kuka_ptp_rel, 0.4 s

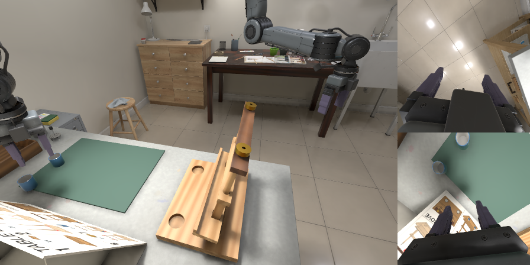R joints 69 89 -132 90 -28 -2 79, 177 -622 172, -2 -4 -100, -21 98 -3, 56. L joints 5 1 7 85 29 -90 -36, 443 337 169, 0 0 -100, 0 -100 0, 94. Torso joints 659. Base. Camera 776 -413 513, -73 39 -56, 49 87 -4

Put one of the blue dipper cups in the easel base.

R: PTP_REL {A1 -22.53, A2 -5.13, A3 5.07, A4 -15.55, A5 18.03, A6 13.16, A7 -5.83}
